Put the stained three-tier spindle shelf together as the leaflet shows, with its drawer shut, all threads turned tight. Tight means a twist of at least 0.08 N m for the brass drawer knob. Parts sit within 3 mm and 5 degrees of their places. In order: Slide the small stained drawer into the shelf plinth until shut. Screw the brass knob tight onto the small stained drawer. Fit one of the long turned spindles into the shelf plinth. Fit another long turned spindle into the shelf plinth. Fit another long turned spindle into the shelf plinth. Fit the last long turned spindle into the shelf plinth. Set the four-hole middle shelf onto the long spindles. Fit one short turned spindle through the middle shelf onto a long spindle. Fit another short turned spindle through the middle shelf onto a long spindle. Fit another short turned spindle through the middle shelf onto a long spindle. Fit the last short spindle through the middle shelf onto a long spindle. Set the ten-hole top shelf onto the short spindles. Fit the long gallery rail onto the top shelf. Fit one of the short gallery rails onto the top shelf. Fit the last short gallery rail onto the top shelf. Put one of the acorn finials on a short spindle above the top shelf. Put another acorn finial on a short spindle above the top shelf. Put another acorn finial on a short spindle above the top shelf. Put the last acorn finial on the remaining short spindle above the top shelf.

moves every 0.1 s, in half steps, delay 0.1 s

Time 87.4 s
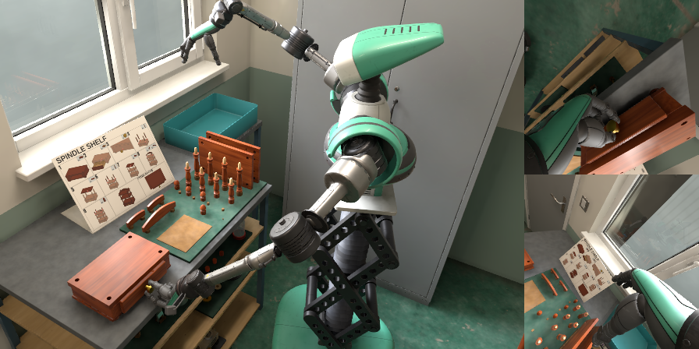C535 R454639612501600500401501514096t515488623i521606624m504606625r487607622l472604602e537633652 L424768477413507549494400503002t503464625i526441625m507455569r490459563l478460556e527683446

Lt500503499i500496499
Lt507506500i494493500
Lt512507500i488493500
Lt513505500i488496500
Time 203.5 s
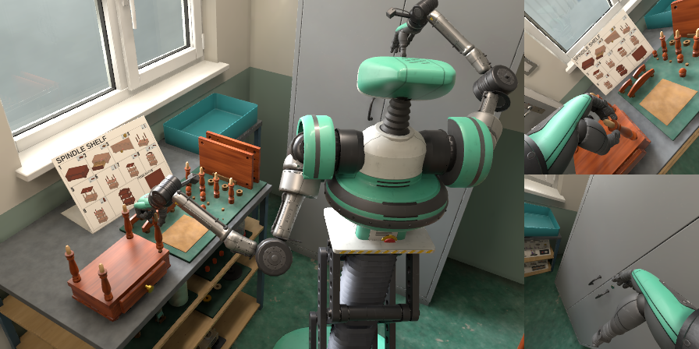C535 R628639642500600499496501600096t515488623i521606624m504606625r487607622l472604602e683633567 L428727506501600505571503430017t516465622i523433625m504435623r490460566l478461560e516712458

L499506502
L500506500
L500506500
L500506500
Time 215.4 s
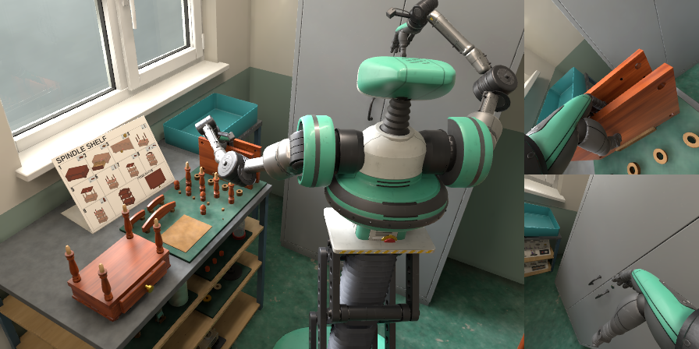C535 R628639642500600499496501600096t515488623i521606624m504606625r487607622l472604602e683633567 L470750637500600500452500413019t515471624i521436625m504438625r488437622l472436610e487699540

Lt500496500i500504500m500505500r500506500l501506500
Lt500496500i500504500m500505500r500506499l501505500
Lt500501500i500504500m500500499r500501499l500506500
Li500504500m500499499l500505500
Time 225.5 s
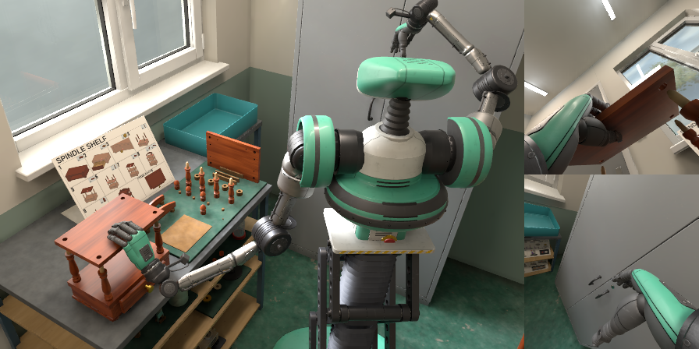C535 R628639642500600499496501600096t515488623i521606624m504606625r487607622l472604602e682633567 L406719487415498552497600498009t516470628i525446624m504446624r488446621l473447608e515728496

L503508500
L500508500
L500508500
L500510500
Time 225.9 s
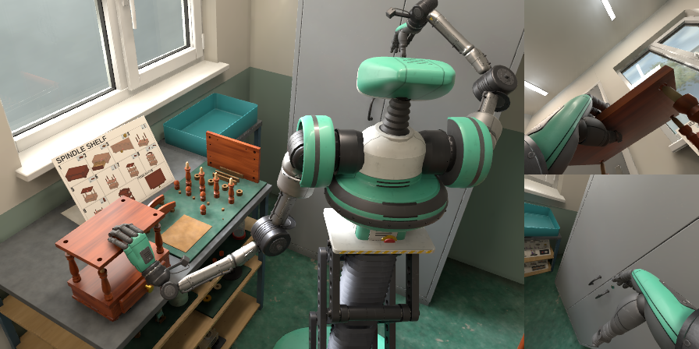C535 R628639642500600499496501600096t515488623i521606624m504606625r487607622l472604602e682633567 L406721487415498552496600498009t516470628i525446624m504446624r488446621l473447608e515728496

L503510500
L503508500
L503508500
L500508500
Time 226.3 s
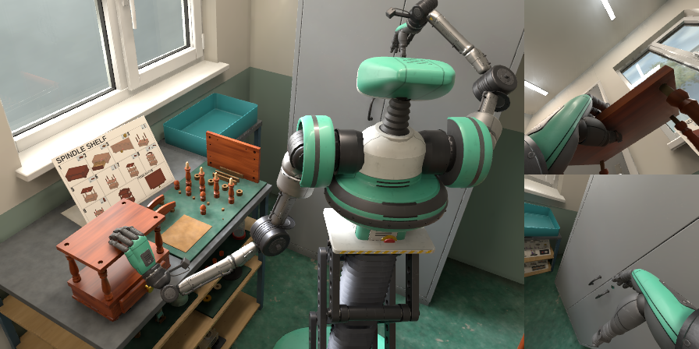C535 R628639642500600499496501600096t515488623i521606624m504606625r487607622l472604602e682633567 L406724487415498552496600498009t516470628i525446624m504446624r488446621l473447608e514727495

L500510500
L500510500
L500508500
L502508501
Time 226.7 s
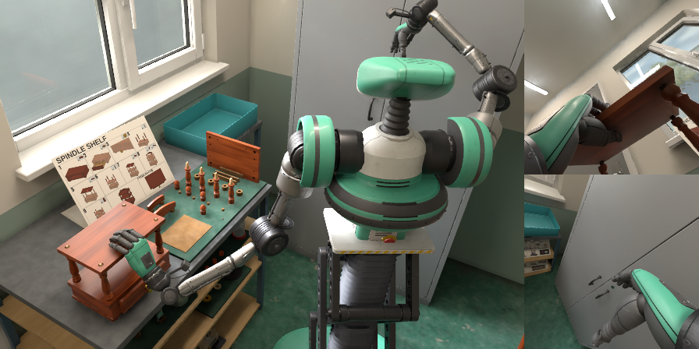C535 R628639642500600499496501600096t515488623i521606624m504606625r487607622l472604602e682633567 L406726487415498552496600498009t516470628i525446624m504446624r488446621l473447608e514727495

L503508500
L501508498
L500508500
L500508500
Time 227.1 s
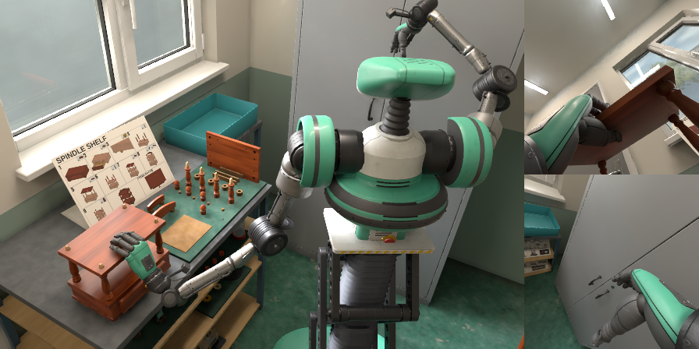C535 R628639642500600499496501600096t515488623i521606624m504606625r487607622l472604602e682633567 L406728487415498552496600498009t516470628i525446624m504446624r488446621l473447608e513727495

L502508501
L500498500500500500500
hold
Lt500481496i498509496
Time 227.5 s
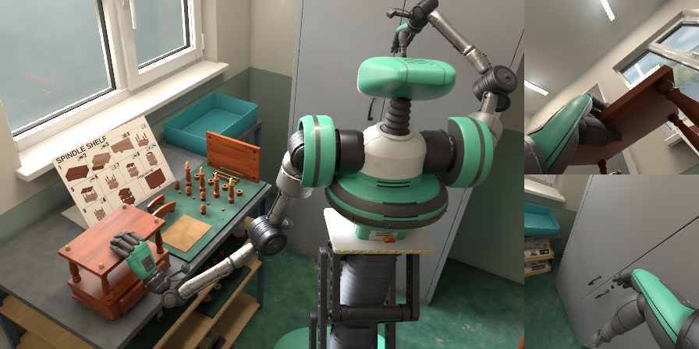C535 R628639642500600499496501600096t515488623i521606624m504606625r487607622l472604602e683633567 L406728487415498552496600498009t516469627i526445624m504446624r487446621l473446608e512727495

hold
hold
hold
L502498501t500483497i498507497m500504498
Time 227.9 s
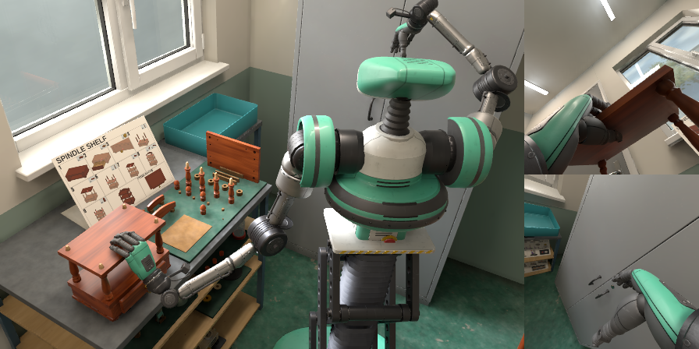C535 R628639642500600499496501600096t515488623i521606624m504606625r487607622l472604602e682633567 L406728487415498552496600498010t516470628i527446624m504446624r487446621l473447608e512727495

L503500500501500498500t500493499i499503499m500502499r500501500
Lt500500499i500499500m500499500r500499500l500499500
L504500498t500501500m500499500r500499500
Lt500502500i500498500m500498500r500498500l500498500
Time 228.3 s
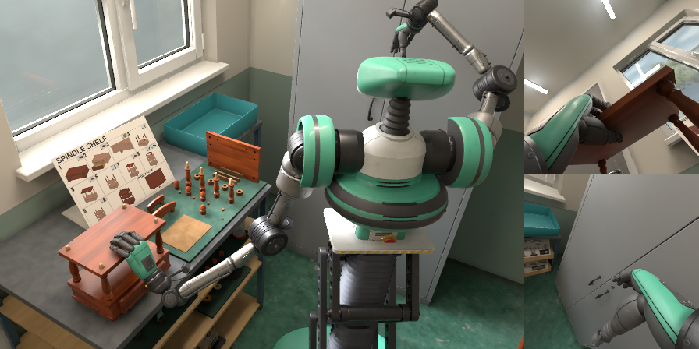C535 R628639642500600499496501600096t515488623i521606624m504606625r487607622l472604602e682633567 L406728487415498552497600499013t516472628i528444624m504444624r487445621l473446608e513727495

L504500498t500502500i500498500m500498500r500497500l500497500
L508500496t500502498i500495500m500495500r500495500l500495500
L516498493t500505497i499489501m500489501r500490500l500492501
L531498484t500507497i496483501m500485501r500487500l498486501
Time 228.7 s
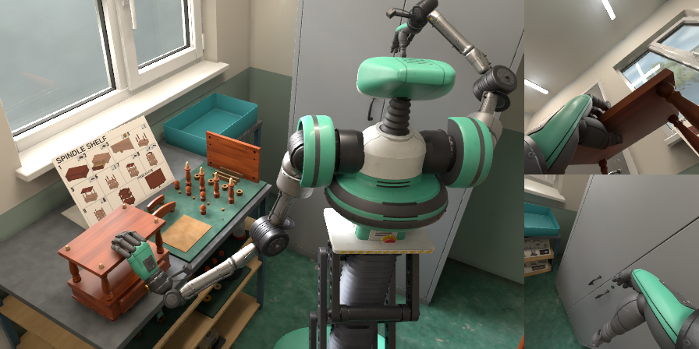C535 R628639642500600499496501600096t515488623i521606624m504606625r487607622l472604602e682633567 L407728487415498552497600499018t516473627i527440624m504440624r487441621l473441608e514727495

L546500475t499505498r500489501l499488500
L559500468t499501499i497494500m500495500r500495501l500492500
L564500465i497500500m500501500
L560500466i498503500
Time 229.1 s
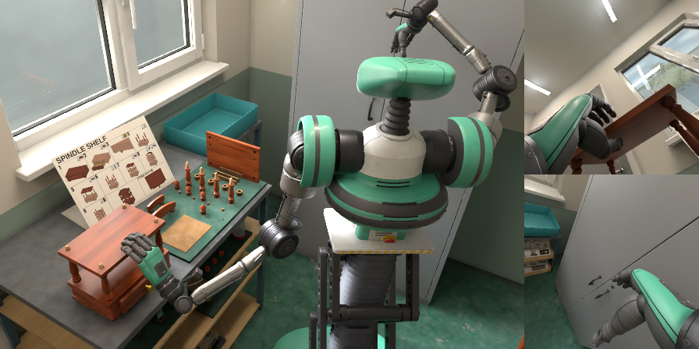C535 R628639642500600499496501600096t515488623i521606624m504606625r487607622l472604602e682633567 L417728481415498552497600499037t515478624i523425625m504428625r487429622l473428609e521729495

L551498472t500499500i498504500
L536498480
L523500488
L511500493
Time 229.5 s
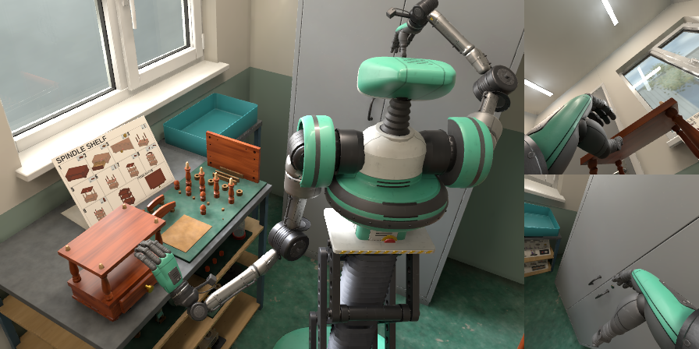C535 R628639642500600499496501600096t515488623i521606624m504606625r487607622l472604602e682633567 L427728475415498552497600499033t515477624i521430625m504430625r487429622l473427609e529730494

hold
hold
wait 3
Lt500504501i500495502m500498501r500501499
Lt500514502i501486503m501489502r501513493l501505499
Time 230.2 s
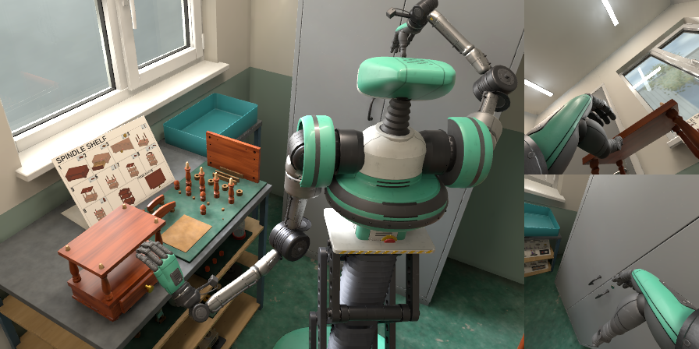C535 R628639642500600499496501600096t515488623i521606624m504606625r487607622l472604602e682633567 L428728475415498552497600499033t515477624i521429625m504429625r487429622l473427609e529730494

Lt500526501i502474501m501477502r502527476l504521489
Lt500529498i502474498m502470499r502528456l507534469
Lt500521497i502481497m502476498r503516459l504526457
Li501491497r501503472l502510467
